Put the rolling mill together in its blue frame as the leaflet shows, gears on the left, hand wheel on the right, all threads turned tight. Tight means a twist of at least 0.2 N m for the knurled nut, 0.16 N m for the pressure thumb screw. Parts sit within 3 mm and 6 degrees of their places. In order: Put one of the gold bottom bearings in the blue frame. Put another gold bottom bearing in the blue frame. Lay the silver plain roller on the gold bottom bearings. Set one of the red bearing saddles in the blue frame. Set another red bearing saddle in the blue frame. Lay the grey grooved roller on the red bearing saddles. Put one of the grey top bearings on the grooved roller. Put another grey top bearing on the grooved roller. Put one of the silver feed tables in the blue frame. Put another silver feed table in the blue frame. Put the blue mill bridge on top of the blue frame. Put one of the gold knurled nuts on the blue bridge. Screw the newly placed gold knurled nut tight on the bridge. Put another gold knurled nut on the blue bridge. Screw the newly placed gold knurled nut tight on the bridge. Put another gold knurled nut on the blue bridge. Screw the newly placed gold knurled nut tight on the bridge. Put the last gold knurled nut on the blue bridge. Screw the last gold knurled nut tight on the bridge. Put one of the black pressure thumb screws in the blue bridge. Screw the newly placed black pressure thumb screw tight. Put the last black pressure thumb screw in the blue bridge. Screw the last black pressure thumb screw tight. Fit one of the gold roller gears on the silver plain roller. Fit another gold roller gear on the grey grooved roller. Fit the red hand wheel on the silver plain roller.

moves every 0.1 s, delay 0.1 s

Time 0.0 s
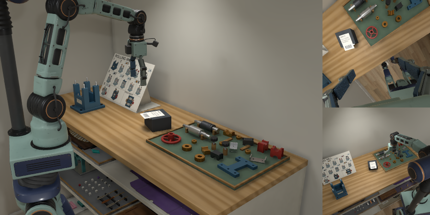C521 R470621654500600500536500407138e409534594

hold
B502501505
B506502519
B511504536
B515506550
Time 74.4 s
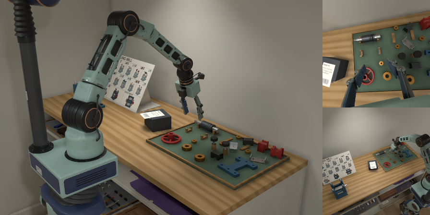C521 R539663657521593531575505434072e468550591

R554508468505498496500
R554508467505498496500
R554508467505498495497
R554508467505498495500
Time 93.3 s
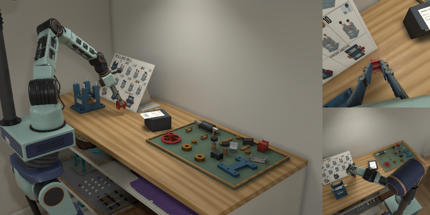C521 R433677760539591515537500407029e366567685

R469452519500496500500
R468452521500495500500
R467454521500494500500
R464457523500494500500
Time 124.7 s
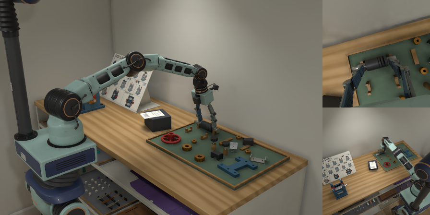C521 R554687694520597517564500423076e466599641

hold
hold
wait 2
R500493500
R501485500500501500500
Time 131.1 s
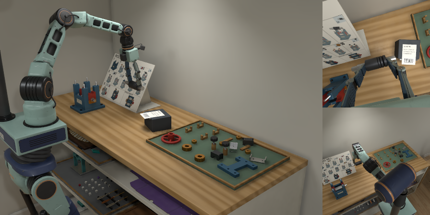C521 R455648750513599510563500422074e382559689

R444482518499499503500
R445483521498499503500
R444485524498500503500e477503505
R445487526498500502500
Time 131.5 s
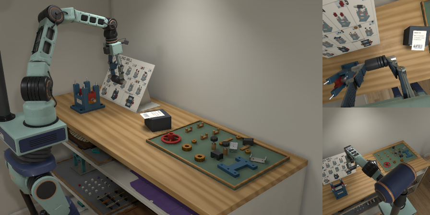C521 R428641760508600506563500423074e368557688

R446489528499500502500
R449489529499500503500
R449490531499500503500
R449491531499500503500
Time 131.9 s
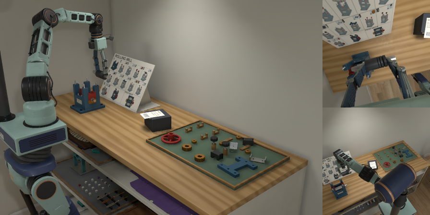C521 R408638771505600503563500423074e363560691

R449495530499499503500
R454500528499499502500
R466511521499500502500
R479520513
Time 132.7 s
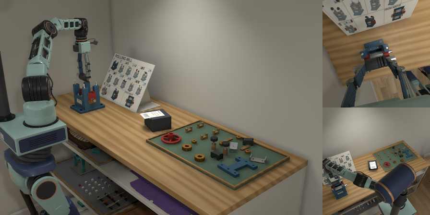C521 R383648787500600500564500423074e357575702

R500499498
hold
hold
hold
hold
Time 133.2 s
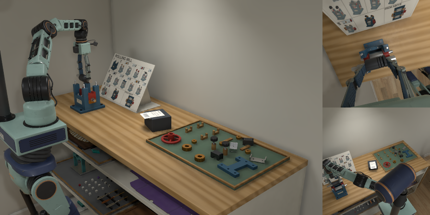C521 R383649786501600500564500423074e357575702

hold
hold
R501496499
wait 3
R501501499500500502500
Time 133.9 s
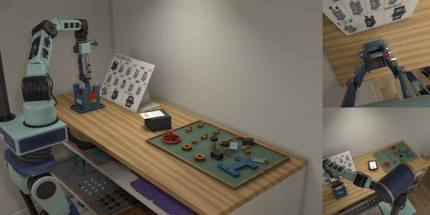C521 R383649786501600500564500423074e357575702

R502507499499500503500
R502515499
R499519499
R498516498
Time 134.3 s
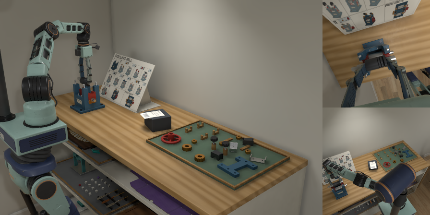C521 R384655786498600499564501423074e359577703

R500510499
R501506499
R500505499
R499506499
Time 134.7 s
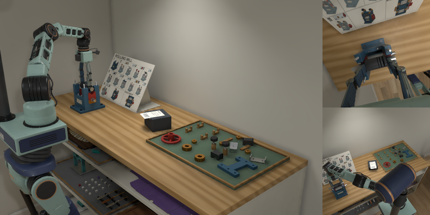C521 R384661786498600499564501423074e358578704

R499508499
R500507499
R500504499
R500502499
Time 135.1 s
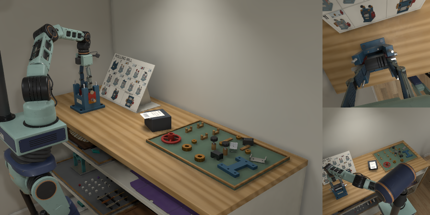C521 R383666786498600499564501423074e357580705

R500501499
R500502499
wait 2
R500497500
hold
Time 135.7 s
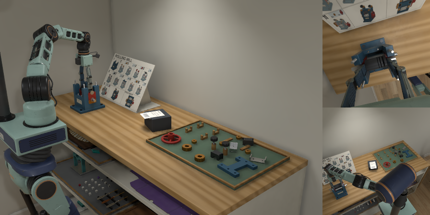C521 R383666786498600499564501423074e357580705

hold
hold
R500496499
hold
hold
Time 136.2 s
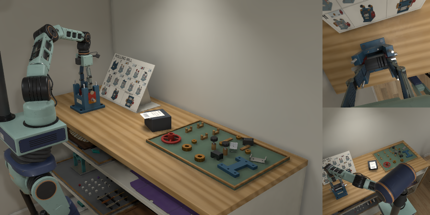C521 R383666786498600499564501423074e357580705

hold
R500499500500500500510
hold
R500501499
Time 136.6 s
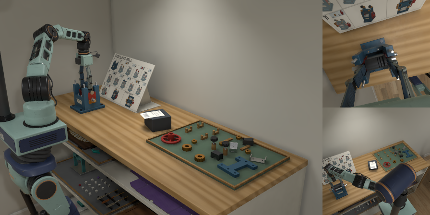C521 R383665786498600500564501423082e357580705

hold
R500500500
R499495499
R499490499
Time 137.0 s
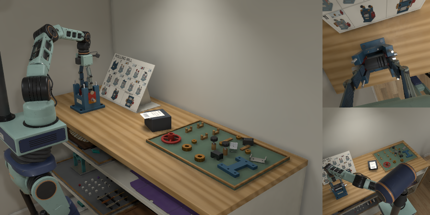C521 R383665786498600499564501423085e357580705

R500484500
R500482501
R500485500
R500491499
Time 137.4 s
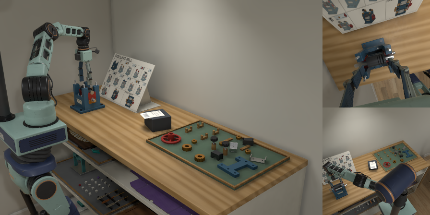C521 R383658786498600499564501423085e358577704

R500496500
hold
hold
hold
hold
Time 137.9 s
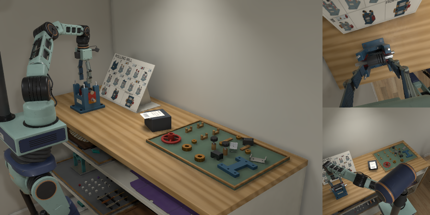C521 R383657786498600499564501423085e358577703

R500501501
hold
hold
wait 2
Re504497498
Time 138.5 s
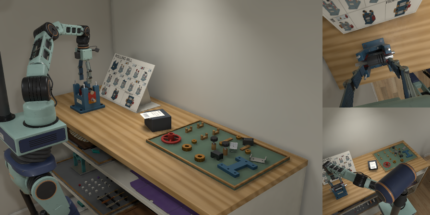C521 R383657786498600499564501423085e358578704

R500501500e511494497
Re513493496
Re514494497
Re514495497
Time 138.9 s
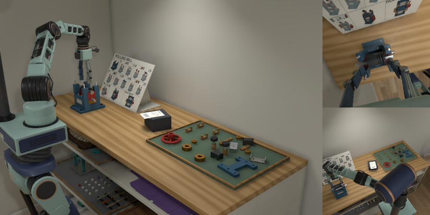C521 R383657786498600499564501423085e364575703

Re513495497
hold
hold
R499500500
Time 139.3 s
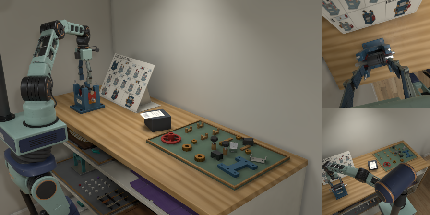C521 R383657786498600499564501423085e367574702

hold
hold
R504499494500502500500
R511499485500504499497
R521497471499507498500
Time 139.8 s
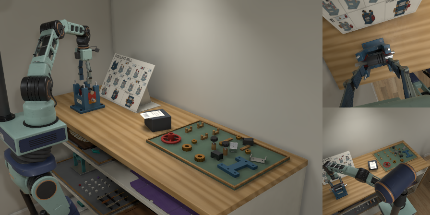C521 R384657785498600499563500422085e367573701

R529496459498509498496
R535496452498511497500
R537496450498512496496
R538496450498512496500
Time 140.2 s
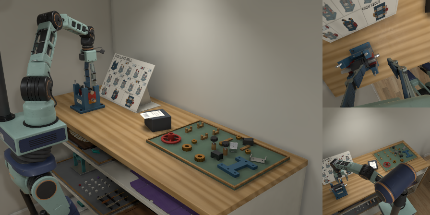C521 R398656766502600498550497413077e368557689

R540497450498513496497
R541498450497513496500
R541499451497512496497
R541500453498512496500
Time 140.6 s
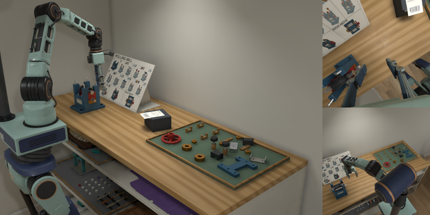C521 R415655744507600494532492406070e371548678

R542500452498513496497
R542500453498513496500
R543501453498513496496
R544502454498512496500
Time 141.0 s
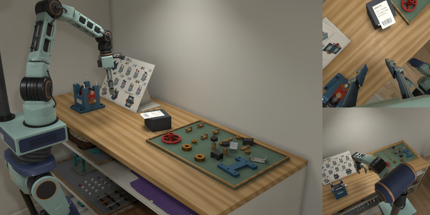C521 R432655726511599491515490402065e374545673

R545503455498512495497
R546503456499513495500
R545503457499513495497e513504501
R546504456499512495500e515506504
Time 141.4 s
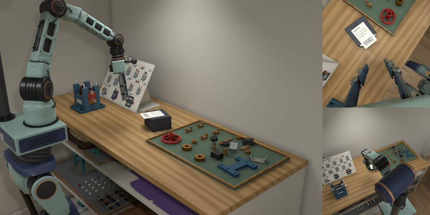C521 R451657706514598487495488401059e380544670

R546505458499512495497
R548505458499512495500
R548506459499512495497
R548507461499512495500
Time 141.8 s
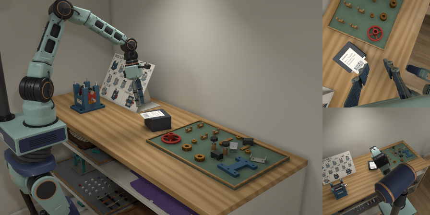C521 R475659685518597482473488405051e392549672

R548507460499512495497
R550508460499512495500
R550508462500511494500
R551509464500511494500
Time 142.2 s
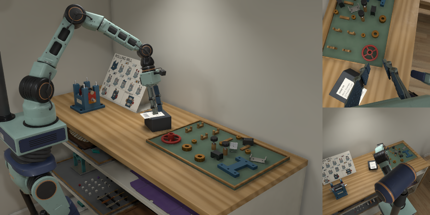C521 R494662669520595478457488410046e403555674

R551510464500511494494
R552511465500511494500
R552511465500511494497
R552511466500511494500
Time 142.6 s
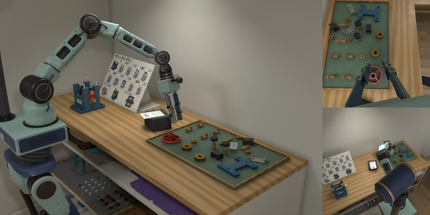C521 R516666653523594474441492419040e420566672

R551511468500511494500
R545510473500509494500
R537509478500507494497
R527506485501505495500
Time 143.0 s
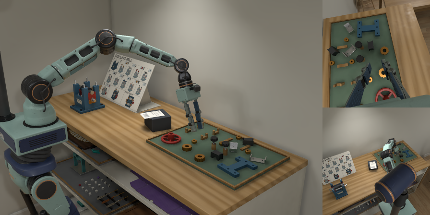C521 R538671639525592469428496430038e437582665

R519504490501503497500
R512502495500502498500
R507501498
R503500500
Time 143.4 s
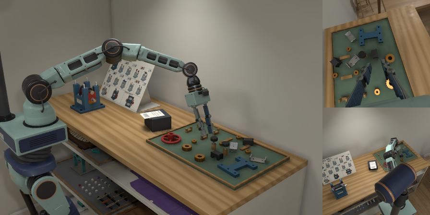C521 R547673633527591468424500435035e443591659

hold
R500500500500500499500
hold
hold
